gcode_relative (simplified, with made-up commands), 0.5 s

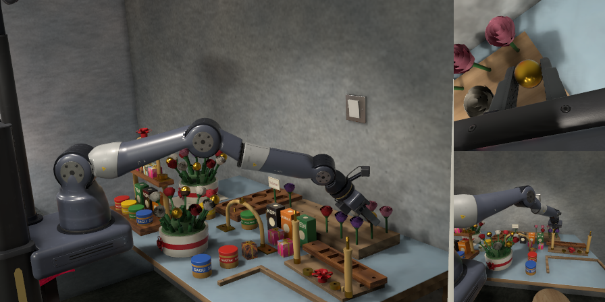R 730 -477 914, 61 -25 -75, -38 -93 0, 30. Base. Camera -514 -1550 1557, 56 79 -25, 81 -59 -7

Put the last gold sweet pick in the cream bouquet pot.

G91 G1 X-2.0 Y2.5 Z55.6 A-1.0 B0.2 C2.0 S25.7
